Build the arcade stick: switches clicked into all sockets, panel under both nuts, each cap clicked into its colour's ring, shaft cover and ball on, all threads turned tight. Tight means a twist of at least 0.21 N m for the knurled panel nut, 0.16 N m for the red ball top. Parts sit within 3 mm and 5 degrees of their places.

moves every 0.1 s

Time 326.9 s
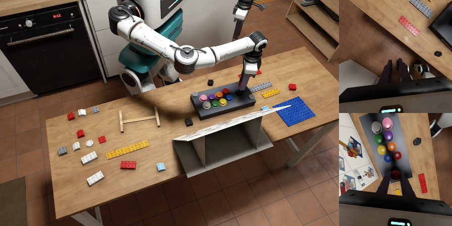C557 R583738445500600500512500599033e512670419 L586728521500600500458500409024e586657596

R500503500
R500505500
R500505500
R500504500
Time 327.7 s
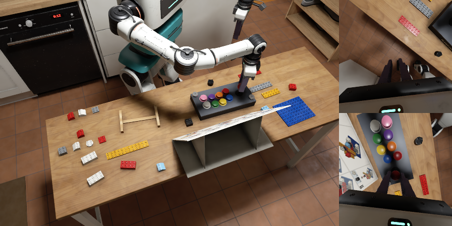C557 R583741445500600500513500599033e512672420 L586728521500600500458500409024e586657596

hold
hold
R500502500500522500500
R500502500500543500500
R500502500500550500500
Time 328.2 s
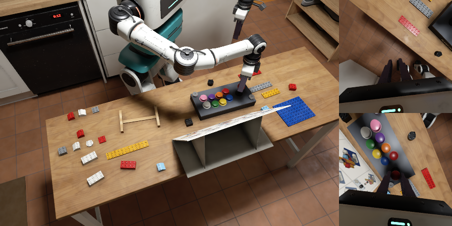C557 R583741445500600500543500590033e512672420 L586728521500600500458500409024e586657596

R500502500500551500500
R500502500500552500500
R500502500500552500500
R500502500500551500500
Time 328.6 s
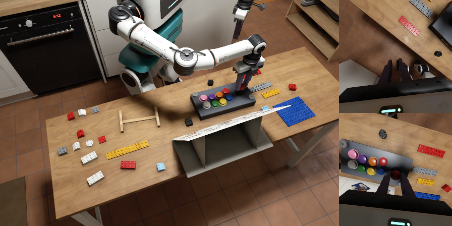C557 R583741445500600500594500534033e512673420 L586728521500600500458500409024e586657596

R501502501500551500500
R501502501500551500500
R501503501500551500500
R501503500501551500500
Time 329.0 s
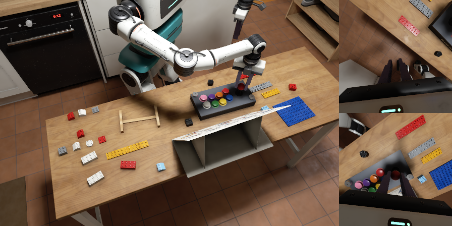C557 R583742445500600499591500459033e512674420 L586728521500600500458500409024e586657596

R501503500501552500500e499507501
R501503500500552500500
R501503500500551500500
R501503500500551499500
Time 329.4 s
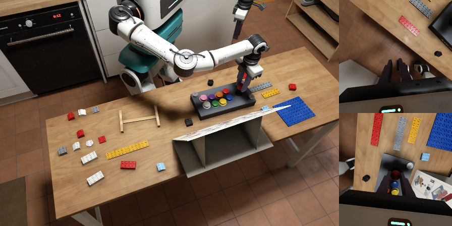C557 R583742445500600500536500407033e512676421 L586728521500600500458500409024e586657596

R501503500500552499500
R501503500500552500500
R501503500500551500500e500510504
R501503500500551500500
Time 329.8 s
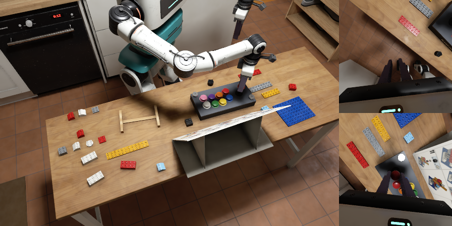C557 R583742445500600500460500408033e512679421 L586728521500600500458500409024e586657596

R501503500500551500500
R501503500500551500500
R501503500500552500500
R501503500500552499500
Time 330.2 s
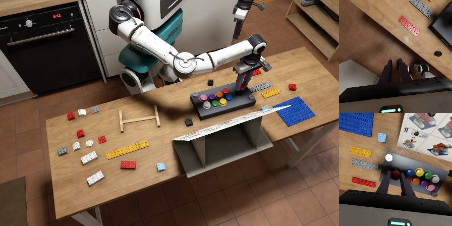C557 R583742445500600500407500463033e512681423 L586728521500600500458500409024e586657596

R501503499500551500500
R501503499500551500500
R501503499500552500500
R501503500500552500500
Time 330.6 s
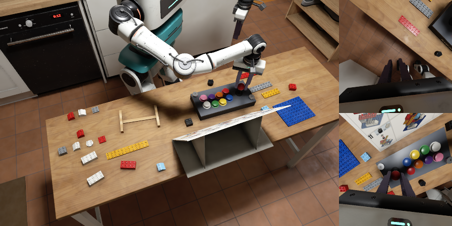C557 R583742445500600500408500539033e512683424 L586728521500600500458500409024e586657596

R501503500500548500500
R500503500500530500500
hold
hold
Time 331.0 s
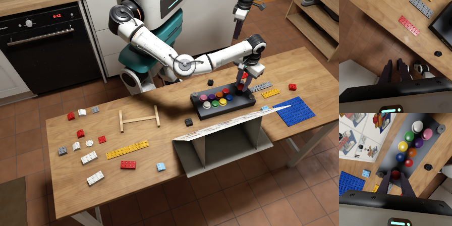C557 R583742445500600500434500576033e512685424 L586728521500600500458500409024e586657596

hold
R500503500500500500510
R500503500500500500508
hold
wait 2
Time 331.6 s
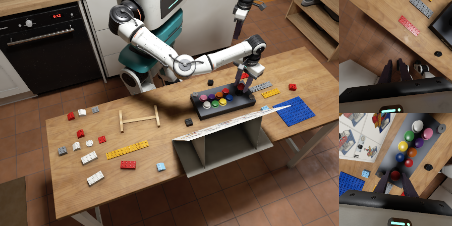C557 R583743445500600500434500576042e511685424 L586728521500600500458500409024e586657596

hold
R500499499500488500500
R501500499500467500500
R501500500500453500500
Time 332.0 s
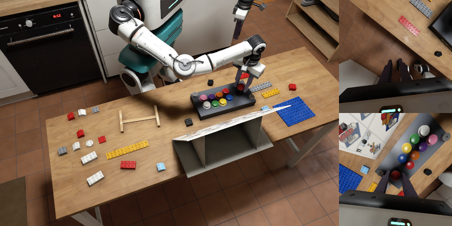C557 R583742445500600500419500558041e512684424 L586728521500600500458500409024e586657596

R500500500500448500500
R500499500500447500500
R500500500500448500500
R500500500500448500500e499498498
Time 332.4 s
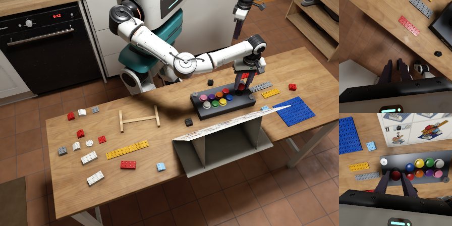C557 R583742445500600500402500482041e512681423 L586728521500600500458500409024e586657596

R500499500500447500500
R500500500500447500500
R500500500501448500500
R500500500500448500500
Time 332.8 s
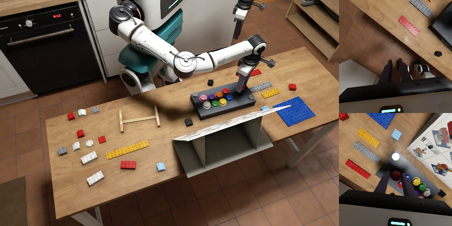C557 R583742445500600500437500422041e512679422 L586728521500600500458500409024e586657596

R500500500500448500500
R500500500500447500500
R500500500501447500500
R500500500500448500500
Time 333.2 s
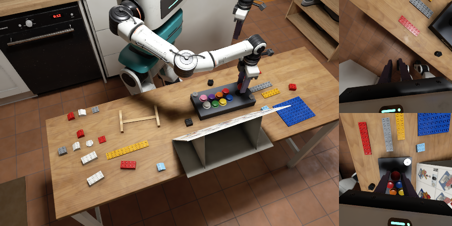C557 R583742445500600500523500403041e512677421 L586728521500600500458500409024e586657596

R500500500500448500500
R500500500500447500500
R500499500500448500500
R500499500500448500500
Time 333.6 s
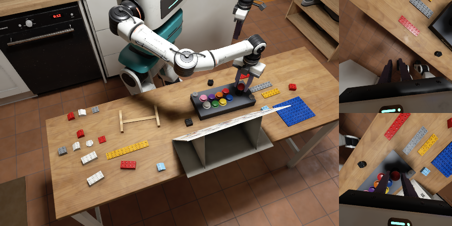C557 R583742445500600500586500449041e512675420 L586728521500600500458500409024e586657596

R500500500500447500500
R500500500500447500500
R500500500500448500500
R500500500500448501500
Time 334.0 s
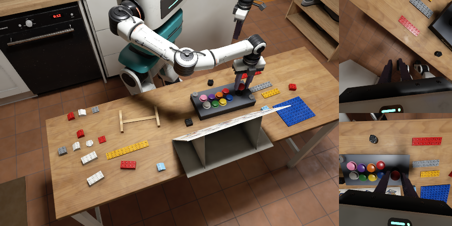C557 R583742445501600500596499527041e512673420 L586728521500600500458500409024e586657596

R500500500500447501500
R500500500500447500500
R500500500500448500500e499502500
R500500500500448500500
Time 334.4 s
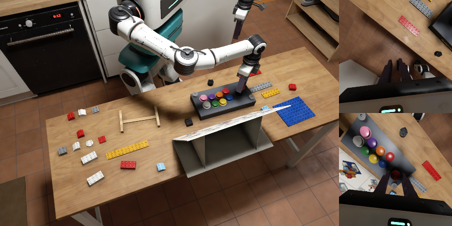C557 R583742445500600500547500588041e512672420 L586728521500600500458500409024e586657596

R500500500500448500500
R500500500500460500500
R500500500500481500500
R500500500500495500500
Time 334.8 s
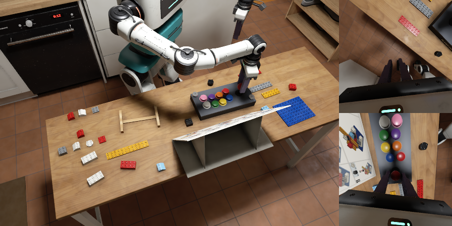C557 R583742445500600500492500600041e512672420 L586728521500600500458500409024e586657596

hold
R500500500500500500460
hold
hold
hold
